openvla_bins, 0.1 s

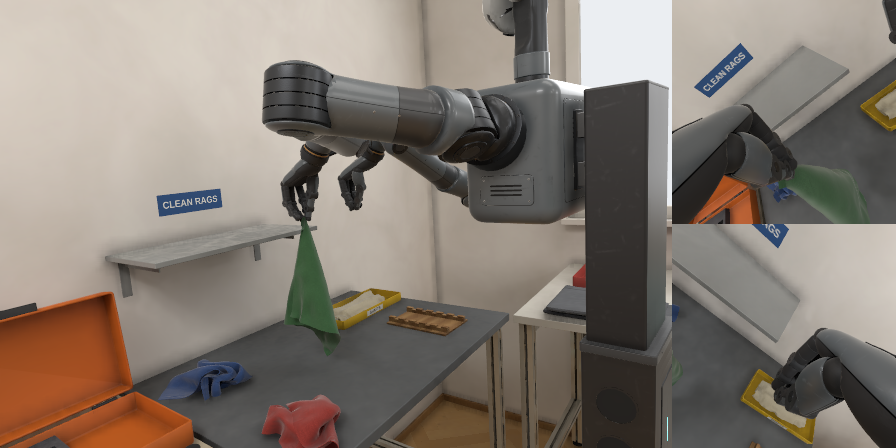R 50 -52 1243, 10 99 13, -77 -1 64, 0, tips 15 42 122, 24 52 125, 6 51 124, -13 52 121. L -71 -23 1084, 10 99 13, 77 1 -64, 0, tips 15 -41 124, 23 -47 124, 6 -52 125, -13 -47 121. Base. Camera 502, -8 -99 -13

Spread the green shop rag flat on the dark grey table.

131 132 132 128 128 128 0 128 128 128 128 128 128 128 128 128 128 128 128 132 127 131 128 131 130 1 128 128 128 128 128 128 128 128 128 128 128 128 128 128 128
